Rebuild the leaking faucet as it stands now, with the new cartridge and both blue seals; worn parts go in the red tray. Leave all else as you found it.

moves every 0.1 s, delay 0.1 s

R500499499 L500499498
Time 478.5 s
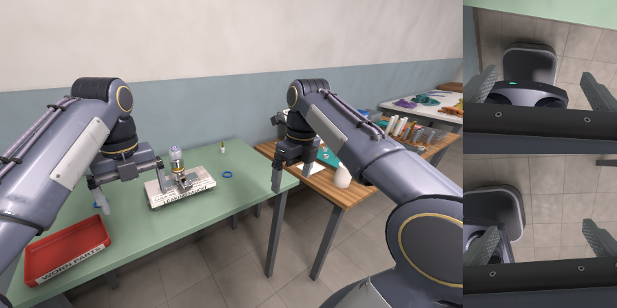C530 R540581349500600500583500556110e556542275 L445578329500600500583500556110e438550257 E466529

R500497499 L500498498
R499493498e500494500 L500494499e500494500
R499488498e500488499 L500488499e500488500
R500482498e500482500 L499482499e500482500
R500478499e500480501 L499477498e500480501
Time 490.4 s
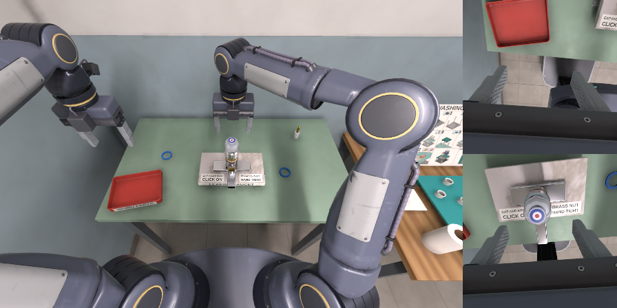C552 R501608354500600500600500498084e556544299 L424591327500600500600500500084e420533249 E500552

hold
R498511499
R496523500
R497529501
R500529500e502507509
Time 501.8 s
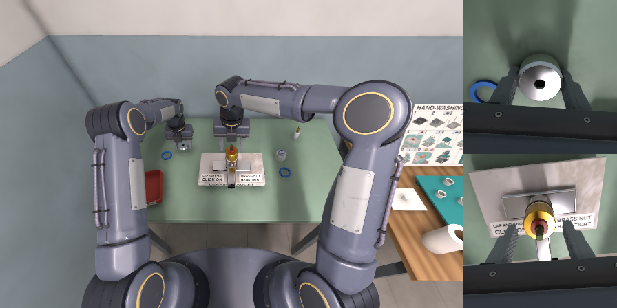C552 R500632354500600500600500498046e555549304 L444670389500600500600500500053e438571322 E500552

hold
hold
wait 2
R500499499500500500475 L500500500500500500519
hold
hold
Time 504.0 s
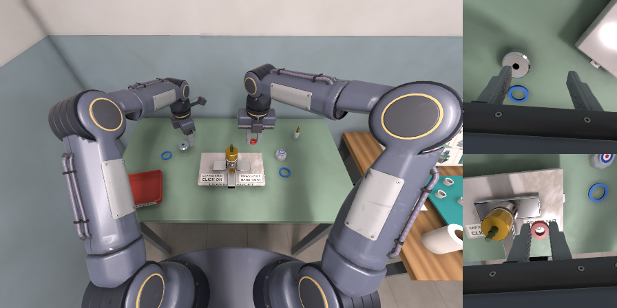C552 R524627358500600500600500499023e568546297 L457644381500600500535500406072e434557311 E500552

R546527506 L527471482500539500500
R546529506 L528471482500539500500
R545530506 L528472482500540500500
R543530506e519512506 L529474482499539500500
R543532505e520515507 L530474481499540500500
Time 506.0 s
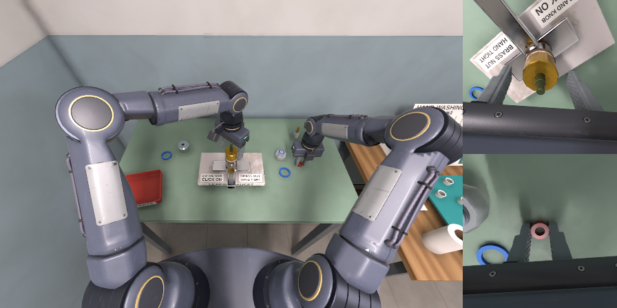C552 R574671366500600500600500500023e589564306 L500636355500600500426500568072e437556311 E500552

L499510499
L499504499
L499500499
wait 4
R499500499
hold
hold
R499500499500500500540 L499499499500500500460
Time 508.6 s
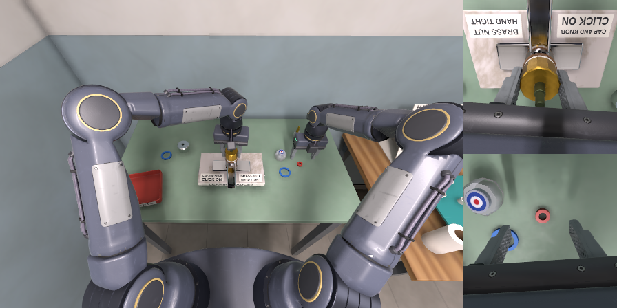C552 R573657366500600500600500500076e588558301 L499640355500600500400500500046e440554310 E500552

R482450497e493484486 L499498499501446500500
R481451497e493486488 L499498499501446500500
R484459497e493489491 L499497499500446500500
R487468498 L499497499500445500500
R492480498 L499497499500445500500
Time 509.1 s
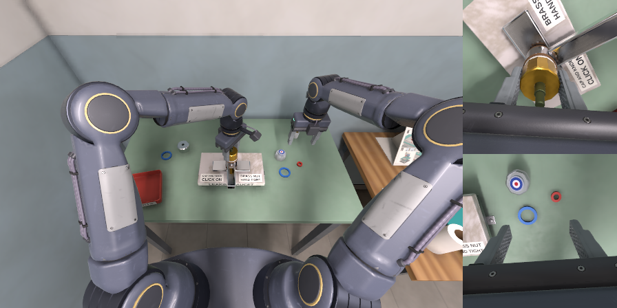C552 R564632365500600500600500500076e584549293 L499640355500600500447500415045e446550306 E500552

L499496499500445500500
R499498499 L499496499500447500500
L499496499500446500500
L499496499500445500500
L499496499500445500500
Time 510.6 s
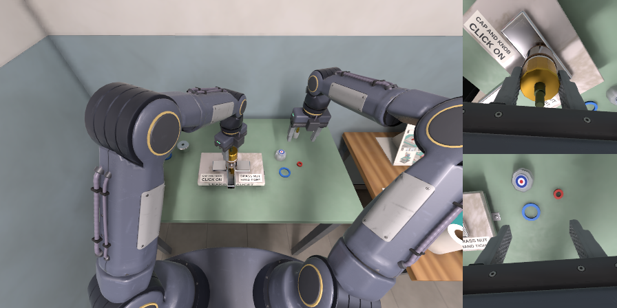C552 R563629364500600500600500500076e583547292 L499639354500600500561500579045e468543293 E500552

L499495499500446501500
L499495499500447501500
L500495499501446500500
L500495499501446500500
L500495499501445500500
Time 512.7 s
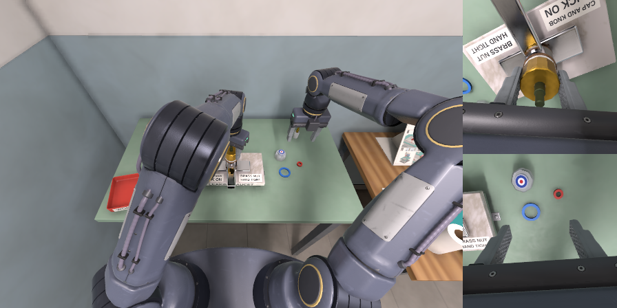C552 R563629365500600500600500500076e583547292 L499639355500600500414500550045e485545286 E500552

hold
hold
L499499499500514500500
L499497499500537500500
L499496499501551500500
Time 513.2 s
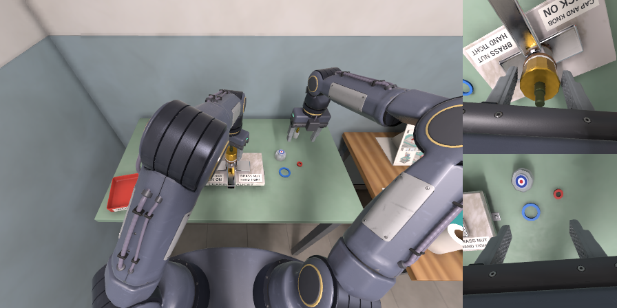C552 R563629365500600500600500500076e582547292 L499639355500600500418500557057e484545286 E500552

L499497499501556500500
L499499499500556500500
L499500499500556500500
L499500499500555500500
L499499499500555500500
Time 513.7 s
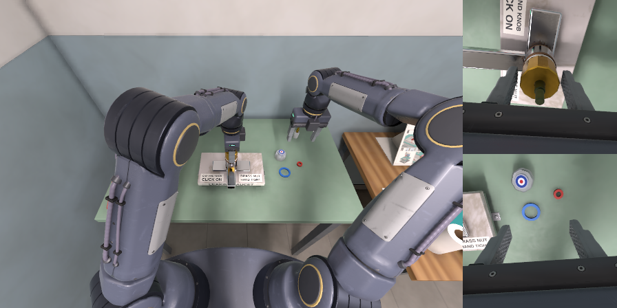C552 R563629365500600500600500500076e583547292 L499639355500600500515500599057e472543291 E500552

L499499499500555500500
L499499499500556500500
L500500499500555500500
L500500499500556500500
L499500499500555500500
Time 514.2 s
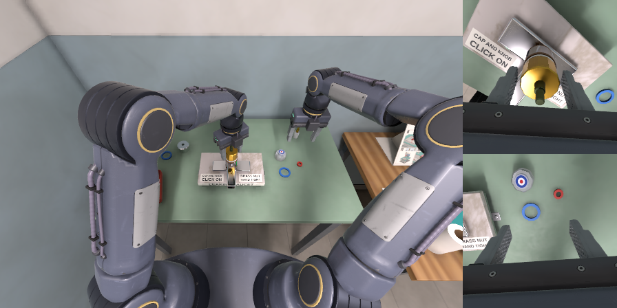C552 R563629365500600500600500500076e583547292 L500639355500600500593500536057e463543296 E500552

L499499499500555500500
L499499499500555500500
L499500499500557500500
L499500499500557500500
L499500498500556500500
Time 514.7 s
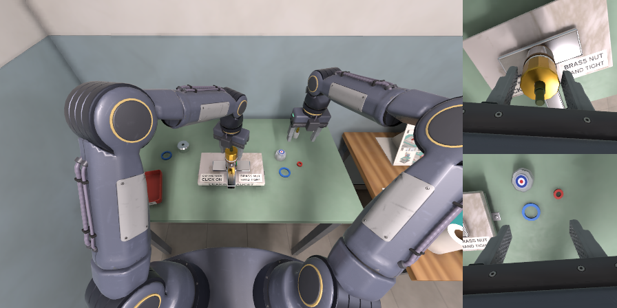C552 R563629365500600500600500500076e583547292 L499639355500600500584500447057e456545299 E500552

L500499499500555500500
L500500499500556500500
L499500499500555500500
L499500498500556500500
L500500499500556500500
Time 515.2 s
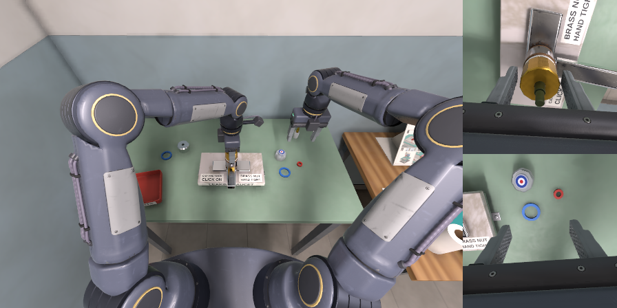C552 R563629365500600500600500500076e583547292 L499639355500600500484500401057e448549305 E500552

L500500499500555500500
L499499499500556500500
L499499499500556500500
L499500499500555500500
L500500499500556499500
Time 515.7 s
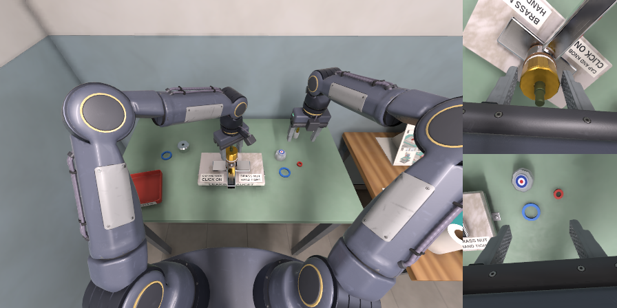C552 R563629365500600500600500500076e583547292 L499639355499600500411499454057e443552308 E500552

L500500499500555500500
L499500499500555500500
L499500499500541500500
L499500499500519500500
L500499499
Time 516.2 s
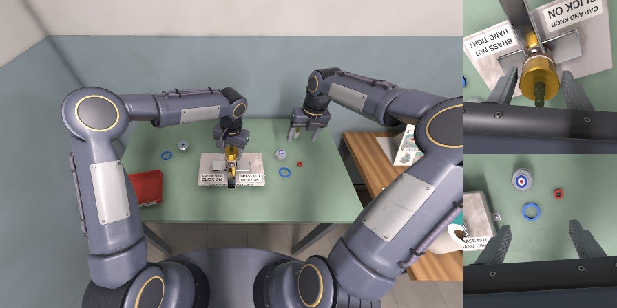C552 R563629365500600500600500500076e583547292 L499639355499600500413500549057e438557312 E500552

hold
L499499499500500499460
L499499499500500499460
L500499499500500500460
L500499499
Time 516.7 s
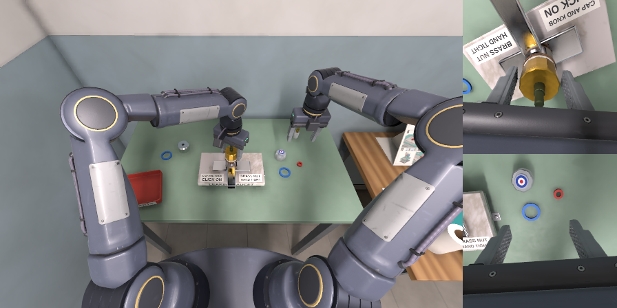C552 R563629365500600500600500500076e583547292 L499639355500600500414500550056e438557312 E500552

L499499499501500500460
L499500499501500500490
L499500499500499500490
L499499499500486500490
L499499499500465500500
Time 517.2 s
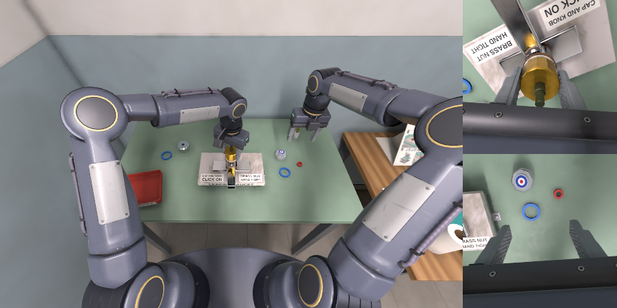C552 R563629365500600500600500500076e583547292 L499639355500600500413500550045e438557312 E500552

L499499499500452500500
L499499499500449500500
L499499499500449500500
L499499499500449500500
L499498499500447500500
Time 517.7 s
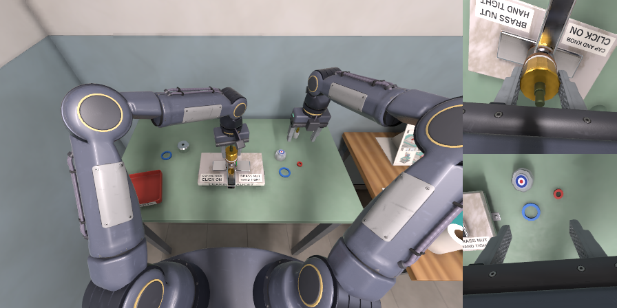C552 R563629365500600500600500500076e583547292 L499639355500600500404500471045e442553309 E500552

L499498499500447500500
L499497499500447500500
L499497499500448500500
L499496499500448500500
L499496499500448500500
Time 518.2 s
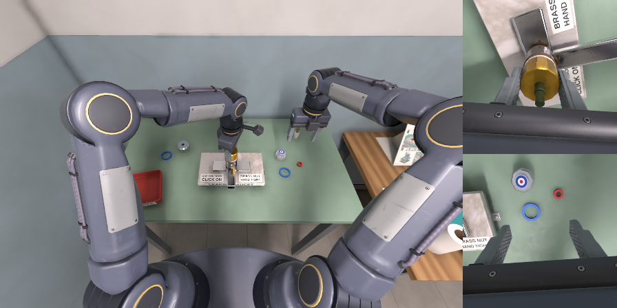C552 R563629365500600500600500500076e583547292 L499639355500600500482500402045e449548304 E500552

L499496499500448500500
L499496499500447500500
L499495499500448500500
L499495499500448500500
L499495499500449500500
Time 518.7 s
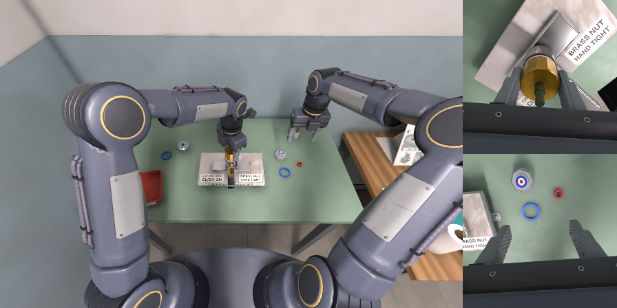C552 R563629364500600500600500500076e583547292 L499639354500600500572500430045e455545299 E500552

L499495499500449500500
L499495499500448500500
L499495499500448500500
L499495499500447500500
L499495499500447500500
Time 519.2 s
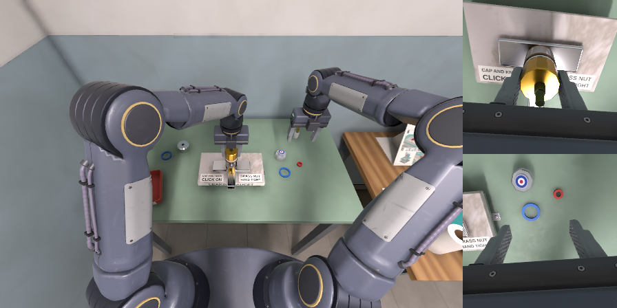C552 R563629364500600500600500500076e583547292 L499639354500600500599500510045e461543296 E500552

L499495499500447500500
L499495499500447500500
L499495499500448500500
L499495499500448500500
L499495499500447500500
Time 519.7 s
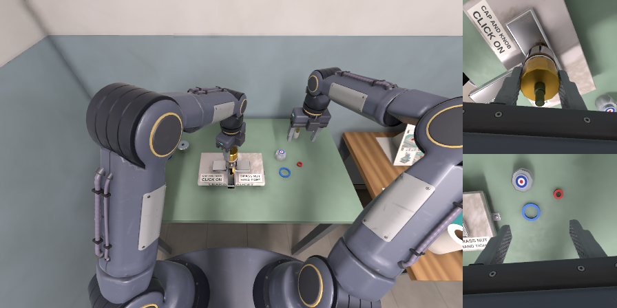C552 R563629364500600500600500500076e583547292 L499639354500600500538500593045e471543291 E500552

L499495499500447500500
L499495499500449500500
L499495499500449500500
L499495499500448500500
L499495499500448500500
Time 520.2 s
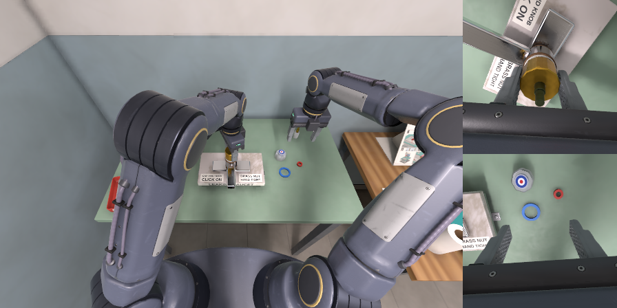C552 R563629364500600500600500500076e583547292 L499639354500600500452500588045e479543288 E500552

L499495499500462500500
L499495499500483500500
hold
hold
L499499499500500500500
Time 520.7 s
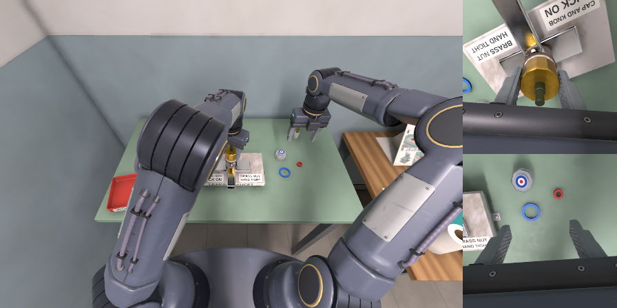C552 R563629364500600500600500500076e583547292 L499639354500600500413500550045e484545285 E500552

hold
hold
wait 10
L499499499500500500512
hold
hold
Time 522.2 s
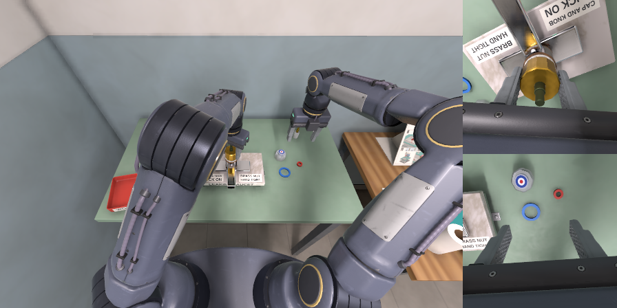C552 R563629365500600500600500500076e583547292 L499639355500600500413500550045e484545286 E500552

hold
hold
hold
L499499499500513500500
L499497499500535500500
L500495499500550500500
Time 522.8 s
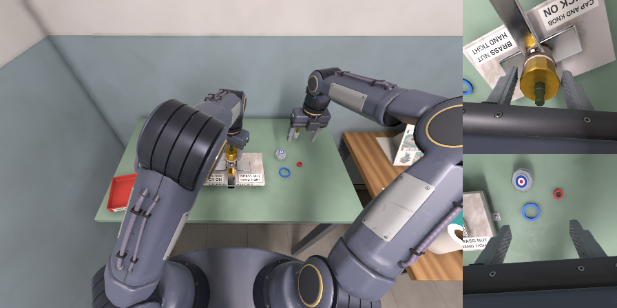C552 R563629365500600500600500500076e583547292 L499639355500600500417500556057e484545286 E500552

L499497499500555500500
L499499499500556500500
L499500499500556500500
L499499499500556500500
L499500498500556500500
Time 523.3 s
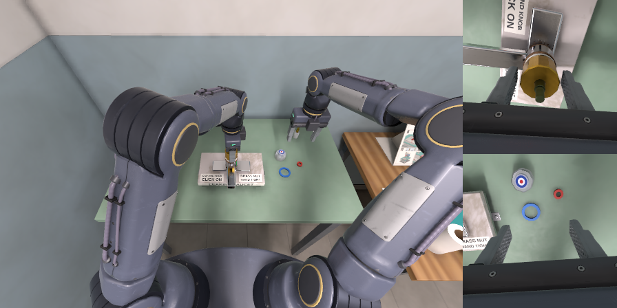C552 R563629365500600500600500500076e583547292 L499638355499600500502500600057e474543290 E500552

L499500499500556500500
L499500499500555500500
L500499499500556500500
L500499499500556500500
L499499499499555500500
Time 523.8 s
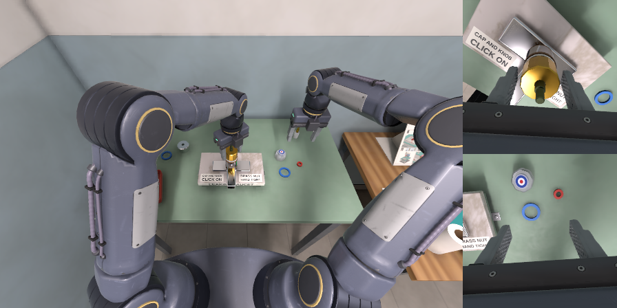C552 R563629365500600500600500500076e583547292 L500638355500600501593500538057e462543295 E500552

L499500499499555500500
L499500499500556500500
L499500499500555500500
L499500499500554500500
L500500499500555500500
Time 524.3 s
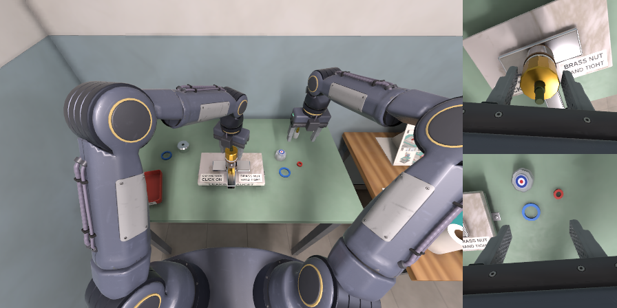C552 R563629365500600500600500500076e583547292 L499638355500600500585500448057e456545299 E500552

L500499499500557500500
L499499499500556500500
L499500499500555500500
L500500498500555500500
L500500499500556500500
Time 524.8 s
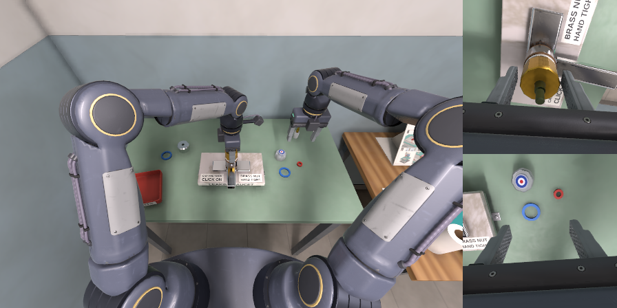C552 R563629365500600500600500500076e583547292 L499638355500600500498500400057e449548304 E500552

L499500499500555500500
L499500499500555500500
L499500499500557500500
L499500499500556500500
L500500499500556500500
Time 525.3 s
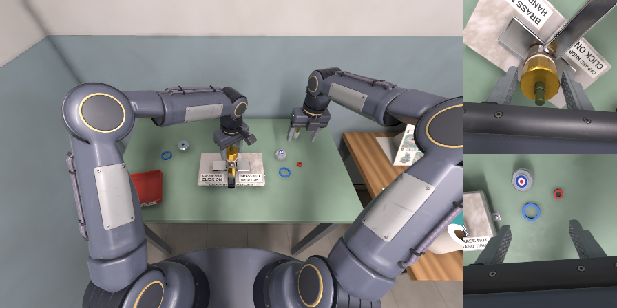C552 R563629365500600500600500500076e583547292 L499639355500600500412500452057e443552308 E500552

L500499499500554500500
L499499499500555500500
L499500499500543500500
L499500499500522500500
L500499499
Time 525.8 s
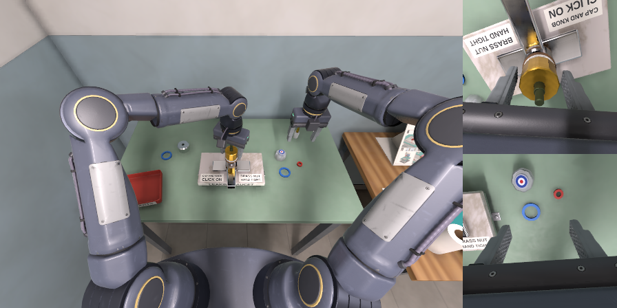C552 R563629365500600500600500500076e583547292 L499639355500600500413500549057e438557312 E500552

hold
hold
L499499499500500500460
L499499499500500500460
L499499499500500500460
L500500499500500500460
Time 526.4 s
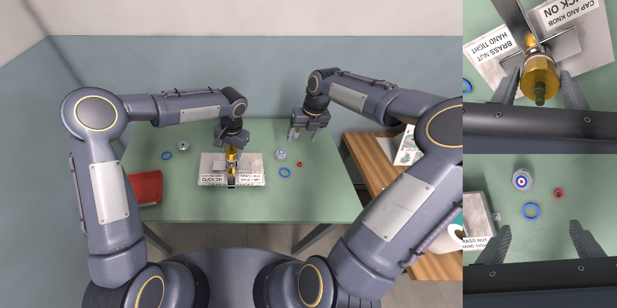C552 R563629365500600500600500500076e583547292 L499639355500600500414500550046e438557312 E500552

L500500499500500500490
L500500499500500500490
L500500499500488500490
L500500499500467500500
L500499499500453500500
L499499499500449500500
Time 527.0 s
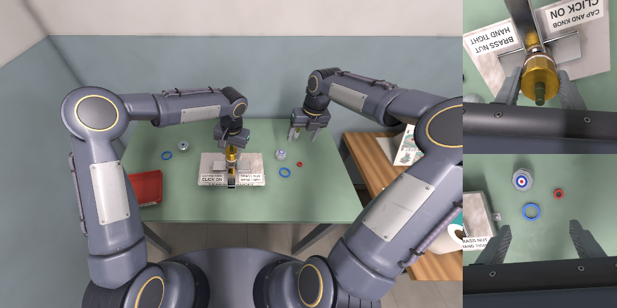C552 R563629365500600500600500500076e583547292 L500639355500600500402500521045e440555311 E500552

L499499499500447500500
L499499499500447500500
L499498499500447500500
L499498499500448500500
L499497499500448500500
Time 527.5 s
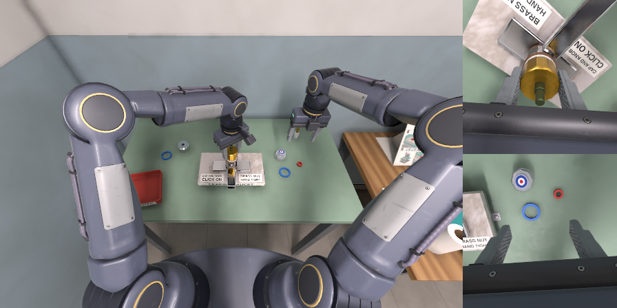C552 R563629365500600500600500500076e583547292 L499639355500600500422500437045e444551307 E500552

L499497499500447500500
L499496499500448500500
L499496499500447500500
L499496499500449500500
L499496499500447500500
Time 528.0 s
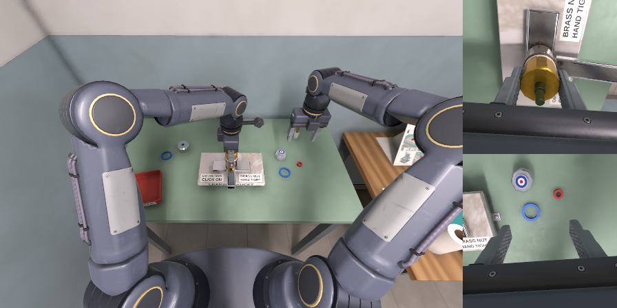C552 R563629364500600500600500500076e583547292 L499639354500600500508500400045e450547303 E500552

L499496499500448500500
L499496499500448500500
L499496499500447500500
L499495499500447500500
L499495499500448500500
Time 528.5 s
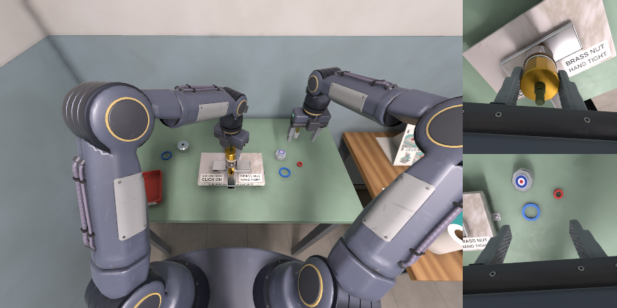C552 R563629364500600500600500500076e583547292 L499639355500600500588500452045e456544299 E500552

L499495499500448500500
L499495499500448500500
L499495499500447500500
L499495499500448500500
L499495499500448500500
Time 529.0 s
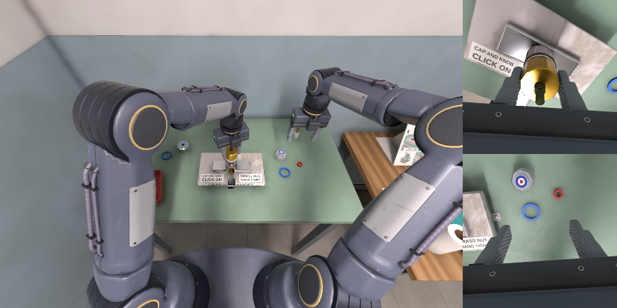C552 R563629364500600500600500500076e583547292 L499639355500600500589500546045e464543294 E500552

L500495499500448500500
L500495499500448500500
L500495499500448500500
L500495499500448500500
L499495499500448500500
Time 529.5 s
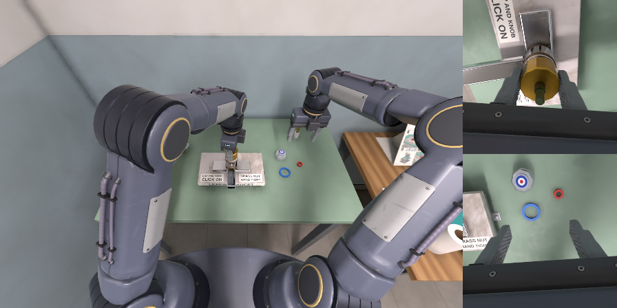C552 R563629364500600500600500500076e583547292 L499639355500600500511500599045e473543290 E500552

L499495499500448500500
L500495499500448500500
L500495499500448500500
L500495499500460500500
L499496499500480500500
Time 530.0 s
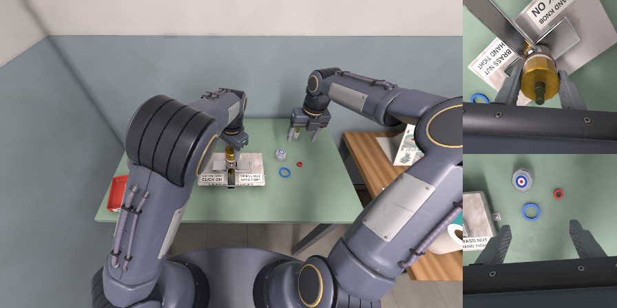C552 R563629365500600500600500500076e583547292 L500637355500600500419500559045e483544286 E500552

hold
hold
L499501498500500500500
hold
hold
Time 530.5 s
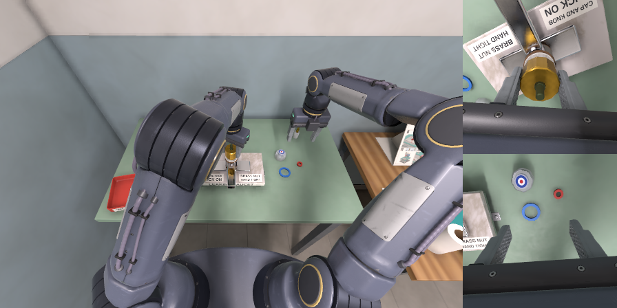C552 R563629365500600500600500500076e583547292 L499637355500600500413500549045e484545285 E500552

L499492499
L499483499
L499476498
L499473498
L498471499
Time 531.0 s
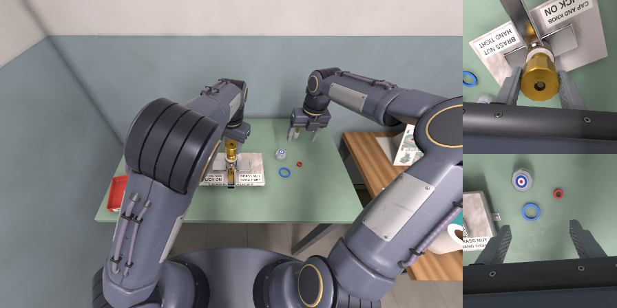C552 R563629365500600500600500500076e583547292 L499628355500600500413500550045e482542283 E500552

L498472499500502500500
L494475499500512500500
L487480499500523500500
L474491500500530500500
L462502500500532500500
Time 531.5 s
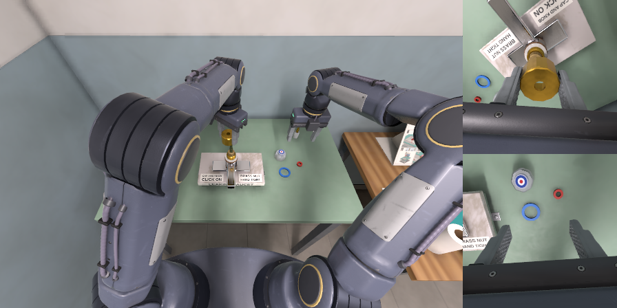C552 R563629365500600500600500500076e582547292 L493617355500600500432499573045e473538281 E500552

L455514500500531500500
L452522500500529500500
L453528500500527500500
L457530500500524500500
L458533500500523500500
